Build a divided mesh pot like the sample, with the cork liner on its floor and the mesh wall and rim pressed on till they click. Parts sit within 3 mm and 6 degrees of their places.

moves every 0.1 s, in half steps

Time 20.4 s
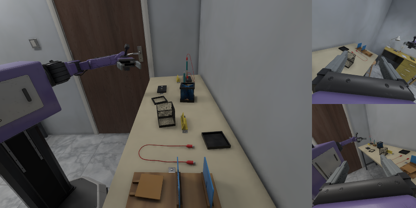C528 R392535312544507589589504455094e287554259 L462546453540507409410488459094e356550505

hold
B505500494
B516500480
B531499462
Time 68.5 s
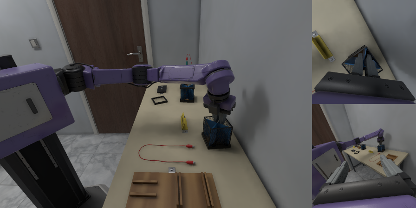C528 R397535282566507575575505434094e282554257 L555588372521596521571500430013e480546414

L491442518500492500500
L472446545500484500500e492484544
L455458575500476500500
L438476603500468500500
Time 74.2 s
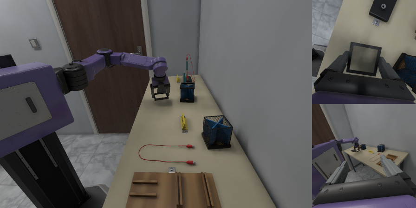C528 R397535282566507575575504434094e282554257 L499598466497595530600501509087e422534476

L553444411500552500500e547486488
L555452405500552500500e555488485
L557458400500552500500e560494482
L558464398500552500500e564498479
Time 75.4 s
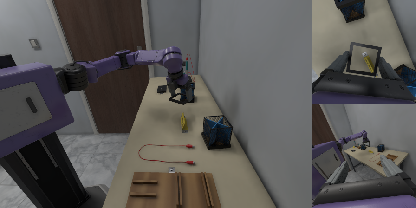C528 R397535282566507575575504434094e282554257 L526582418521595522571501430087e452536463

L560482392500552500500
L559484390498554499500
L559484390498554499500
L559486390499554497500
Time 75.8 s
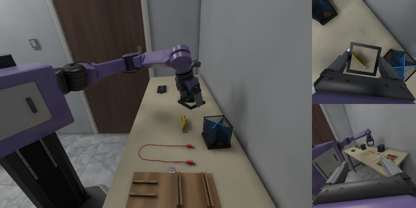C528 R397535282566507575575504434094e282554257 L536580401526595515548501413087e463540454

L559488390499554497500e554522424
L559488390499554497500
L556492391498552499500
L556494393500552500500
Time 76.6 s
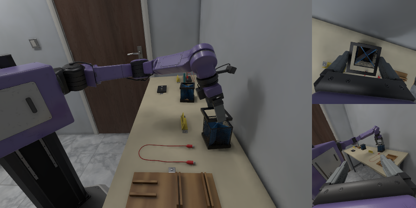C528 R397535282566507575575505434094e282554257 L551578370530595501502500400087e477544429

L514506473
hold
hold
hold
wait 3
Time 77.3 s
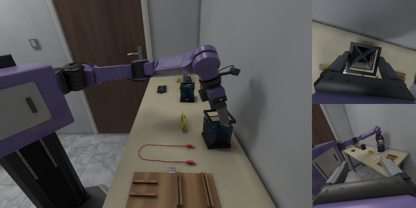C528 R397535282566507575575504434094e282554257 L553579368531595500500500400087e478544426

L499514502500498500500
L499526502
L499534502
L501536503
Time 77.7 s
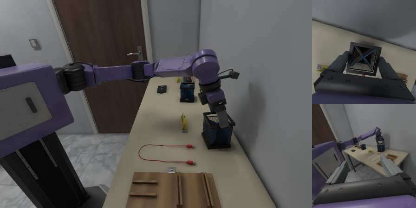C528 R397535282566507575575504434094e282554257 L553583368531595500501500400087e478545426

L501534503
L502534501
L503536499500500500500
L504534500
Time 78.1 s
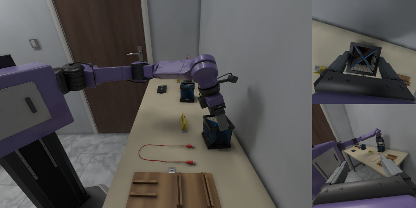C528 R396535282566507575575504434094e282554257 L553585368532595500501500400087e478546427

L504536500
hold
hold
L504534501
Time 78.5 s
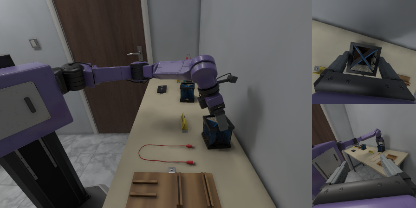C528 R396535282566507575575504434094e282554257 L552586368532595500501500400087e477547427

L504524501
L502514501
L502502501e501504496
L500492500
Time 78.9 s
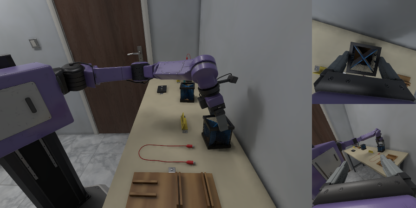C528 R397535282566507575575504434094e282554257 L553586368532595500501500400087e477547427

L500486500
L500482500
L498482499
hold
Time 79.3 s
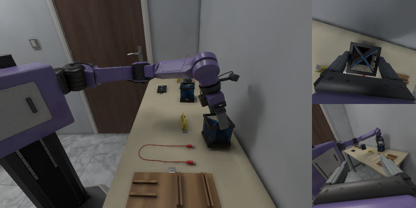C528 R397535282566507575575504434094e282554257 L553584368530595500501500400087e478546426

hold
L500496500
hold
hold
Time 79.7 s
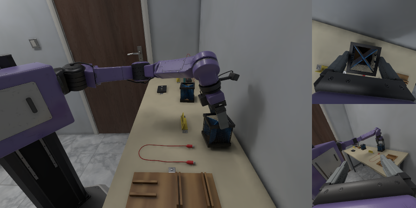C528 R397535282566507575575505434094e282554257 L553583368530595500501500400087e478546426

hold
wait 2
L500506500
L500510500
L499514502
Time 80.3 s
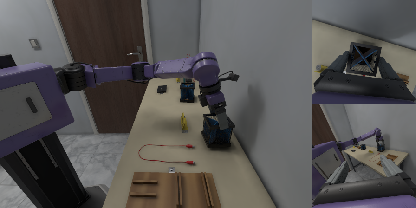C528 R397535282566507575575505434094e282554257 L553584368530595500501500400087e478546426

L500514500
hold
L500506500500500500510
hold
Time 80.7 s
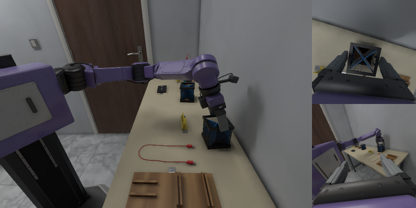C528 R397535282566507575575504434094e282554257 L553586368531595500501500400094e478547427

hold
hold
L500498500
L500488500
L497474501
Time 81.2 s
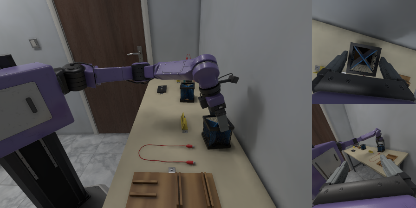C528 R397535282566507575575504434094e282554257 L553585368531595500501500400094e478547427

L488452504
L474434507
L450418513
L426414519
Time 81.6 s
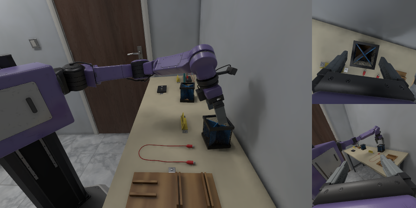C528 R397535282566507575575505434094e282554257 L550577369531595500501500400094e477544429

L408416523
L398426526
L403440525
L412456522
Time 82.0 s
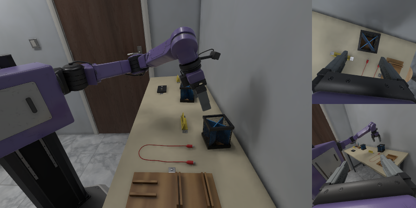C528 R397535282566507575575504434094e282554257 L535564373531595500501500400094e473539438

L434478516
L455494511
L474502505
hold
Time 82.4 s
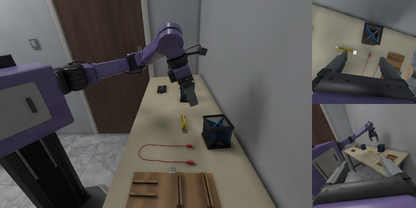C528 R397535282566507575575504434094e282554257 L527562375531595500501500400094e471538443

hold
hold
hold
hold
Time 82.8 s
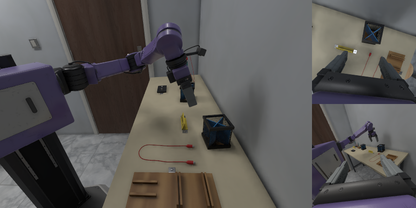C528 R397535282566507575575504434094e282554257 L526562375531595500501500400094e470538443

hold
hold
hold
hold
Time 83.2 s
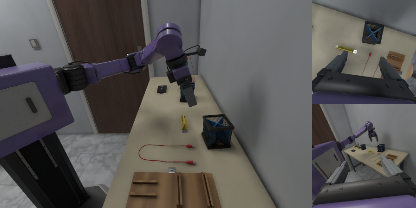C528 R397535282566507575575504434094e282554257 L526562375531595500501500400094e470538443

done
